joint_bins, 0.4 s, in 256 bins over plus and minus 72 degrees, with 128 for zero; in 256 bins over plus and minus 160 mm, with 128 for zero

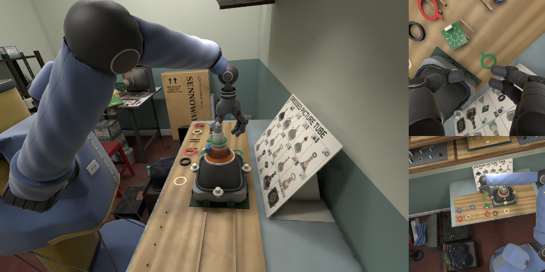R joints 139 19 -124 97 -71 44 141, 750 -78 112, -1 -1 -100, 94 34 -1, 50, tips 0 -37 160, 15 35 162, -15 35 162. Torso joints 330. Base. Camera 546 -787 522, 12 87 -48, 98 -18 -8

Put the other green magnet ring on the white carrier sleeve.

120 125 127 124 132 122 138 83 128 128 128 128 128 128 128 128 128 128 128 128 128
